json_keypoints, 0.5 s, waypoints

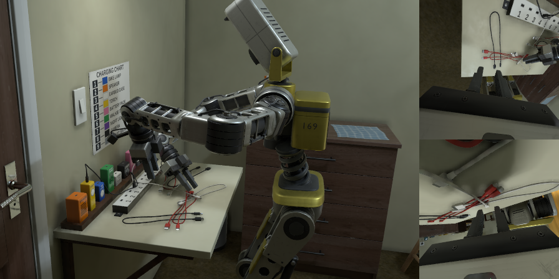R 334 8 42, -68 31 -66, -41 -91 1, 25. L 374 316 213, -10 -34 -93, 1 -94 35, 27. Base. Camera -22 1434 672, 19 -94 -29, -98 -21 3
{"right": {"points": [415.8, -28.9, 121.3, 343.3, 28.3, 41.4, 324.7, -12.5, 41.6]}, "left": {"points": [386.0, 357.1, 324.7, 374.3, 294.0, 220.7, 374.0, 337.7, 204.6]}, "base": [0.0, 0.0, 0.000]}

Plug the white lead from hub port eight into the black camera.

{"right": {"points": [413.9, -29.2, 116.5, 341.8, 27.8, 36.2, 323.2, -12.9, 36.4]}, "left": {"points": [386.3, 357.4, 325.0, 374.5, 294.1, 221.0, 374.3, 337.9, 204.9]}}
